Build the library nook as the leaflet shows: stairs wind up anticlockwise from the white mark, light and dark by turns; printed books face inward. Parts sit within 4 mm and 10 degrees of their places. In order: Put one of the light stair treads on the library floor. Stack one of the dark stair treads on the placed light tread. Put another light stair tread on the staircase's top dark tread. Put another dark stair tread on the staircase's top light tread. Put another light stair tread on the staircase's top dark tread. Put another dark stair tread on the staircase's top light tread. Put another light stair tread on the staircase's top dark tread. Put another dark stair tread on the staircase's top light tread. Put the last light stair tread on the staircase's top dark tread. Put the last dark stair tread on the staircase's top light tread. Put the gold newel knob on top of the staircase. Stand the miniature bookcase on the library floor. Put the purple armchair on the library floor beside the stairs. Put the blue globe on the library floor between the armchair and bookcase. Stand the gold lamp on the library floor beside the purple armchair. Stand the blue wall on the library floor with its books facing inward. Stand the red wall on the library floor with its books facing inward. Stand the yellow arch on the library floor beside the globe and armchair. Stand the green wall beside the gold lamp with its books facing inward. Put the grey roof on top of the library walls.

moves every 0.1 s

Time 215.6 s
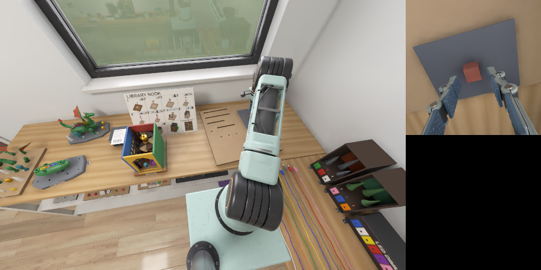C555 R588672421516599504476500597049e552558347 E490555

R501508499
R503515499
R504519499
R504518501
R503516501
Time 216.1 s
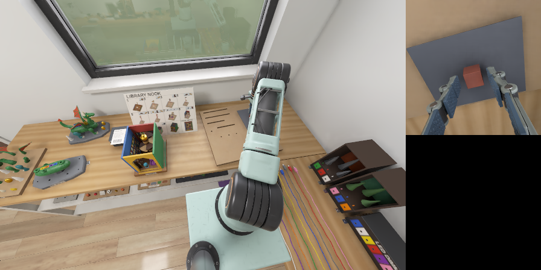C555 R589679421516599504476500597049e554563348 E490555

R502511501
R501506500
hold
hold
R500500500500500499471
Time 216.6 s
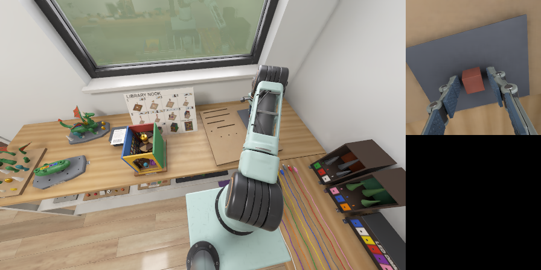C555 R590682421516599504475500597049e554566349 E490555

hold
hold
hold
hold
hold
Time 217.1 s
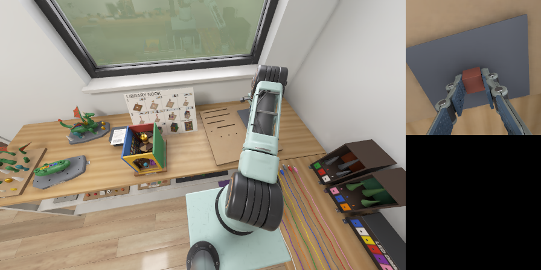C555 R590682421517598504475500597029e554566349 E490555

hold
hold
R500491500
R497481499
R484471493
R468467485
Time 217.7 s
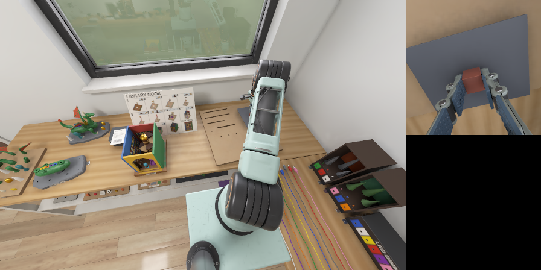C555 R587676420517598504476500597029e552559347 E490555

R456466480
R449469477499501500500
R446472475
R445474474499501501500
R444475474e466468479
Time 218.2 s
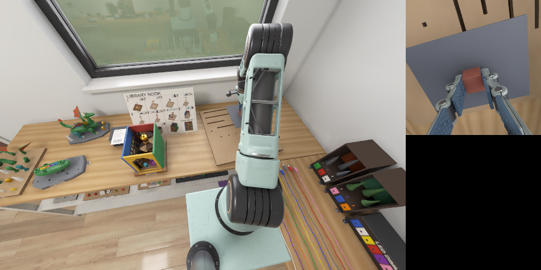C555 R560659408517598505476499597029e536535338 E490555

R443476474499501500500e465471478
R442477473e468474477
R444479473499501500500e472478476
R443479473499502501500e473480475
R442480474e475482476
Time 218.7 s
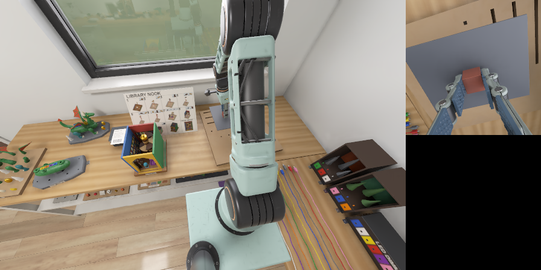C555 R530647393517598504478500598029e519520324 E490555

R442481474499501500500e477484476
R443482474
R443482473499501500500
R442482473
R442483473500501500500
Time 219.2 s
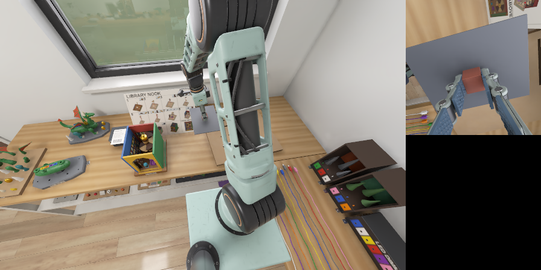C555 R498637379518598503480501598029e507513312 E490555

R442484474
R441485473500501501500
R442486473
R442487473499501500500
R441488473
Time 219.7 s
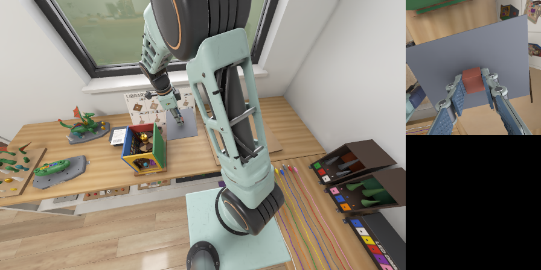C555 R466629364518598503482500598029e498512303 E490555

R441491473
R442494473500501501500
R445498474e474511492
R451504477e474513494
R465510483
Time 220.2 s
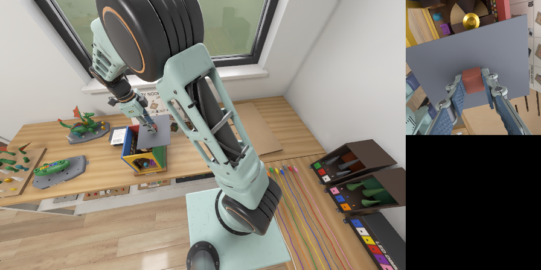C555 R436627350518598502483501599029e484517300 E490555

R482513492
R494508497
R499502500
hold
hold
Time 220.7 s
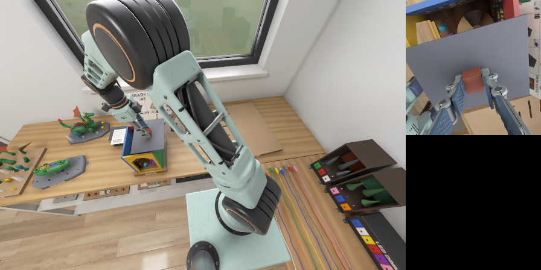C555 R431631347517598502483501598029e481520300 E490555

hold
R485501496
R471502493500500499500
R466503492
R472504494
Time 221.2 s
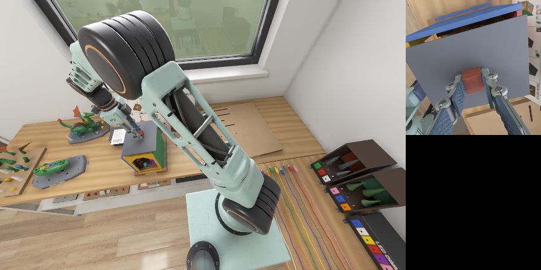C555 R421632345519598502483501599029e475524301 E490555

R485504497
R494505499
R500506500
R502506501
R502506501
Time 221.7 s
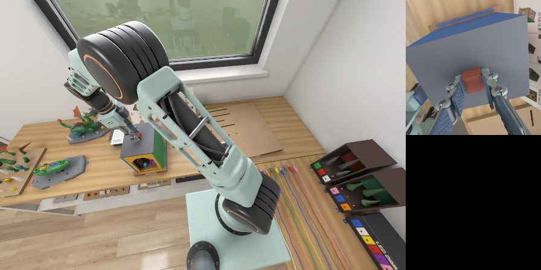C555 R418635345518598502483501599029e472527302 E490555

R501505500
hold
hold
R500502500500500500517
hold
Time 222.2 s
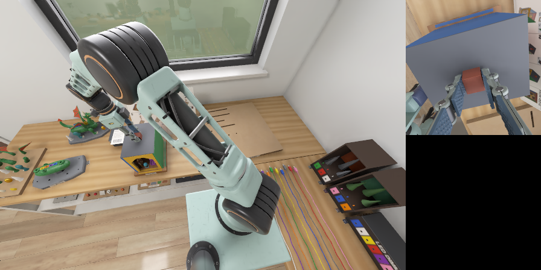C555 R418636345518598502483501598035e472528302 E490555

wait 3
R500500500
hold
hold
R500487500
R500473500
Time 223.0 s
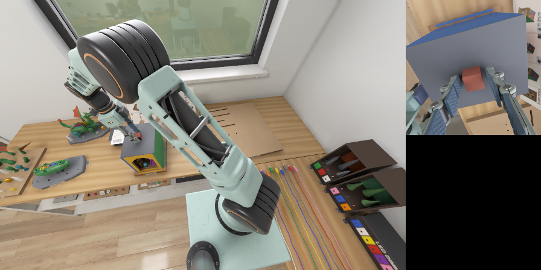C555 R418633345518598502483501598047e473527301 E490555

R503465500
R508464501500500501500
R522462503499500505500
R537461503498500508500
R546465503498501510500
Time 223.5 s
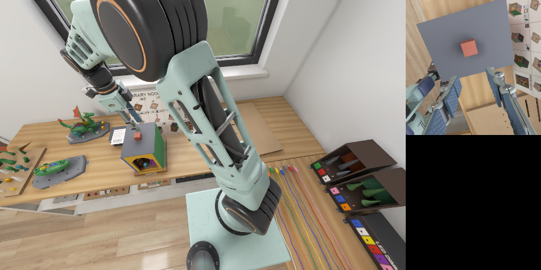C555 R430613346509600501483500599047e487514297 E490555

R543475501499500510500
R530492500499500506500
R517506499499500503500
R506509500
hold
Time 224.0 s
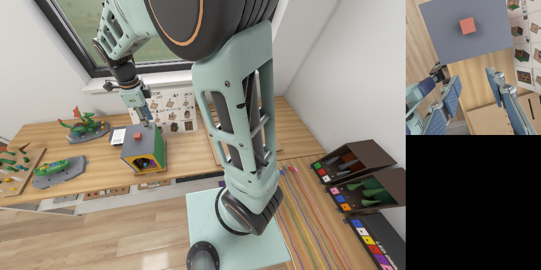C555 R441611346499600500483500599047e502506291 E490555

hold
hold
hold
hold
hold
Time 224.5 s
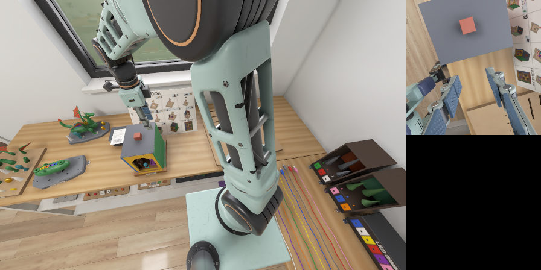C555 R441611346500600500483500599047e501506292 E490555

hold
hold
hold
hold
hold
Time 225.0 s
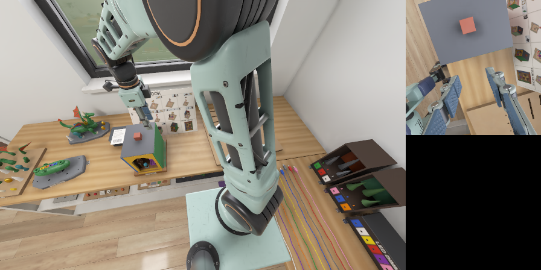C555 R441611346500600500483500599047e501506292 E490555

done
